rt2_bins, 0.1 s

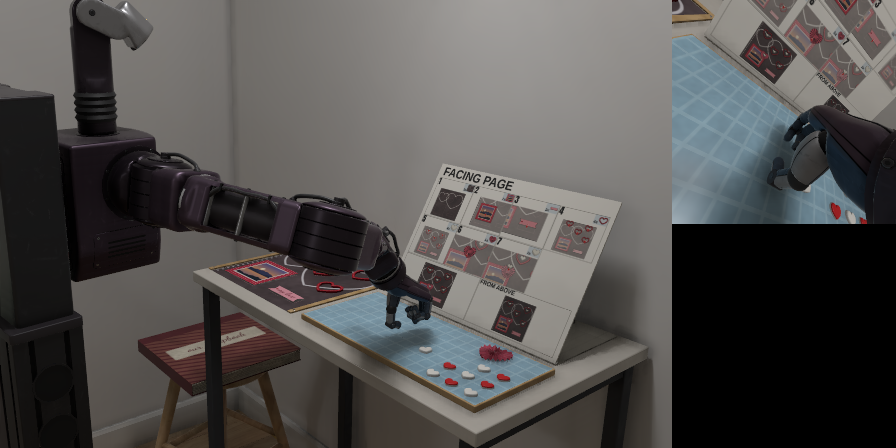R 446 -343 31, 2 0 -100, 97 -23 2, 15, tips 14 20 91, 14 59 92, 5 37 62, -8 33 56, -18 33 50. Base. Camera -481 -1122 564, 67 69 -27, 72 -69 1

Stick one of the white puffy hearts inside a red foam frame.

0 126 116 128 127 128 140 197 128 128 128 128 128 128 128 128 128 128 128 128 128 128 128 128 128 128
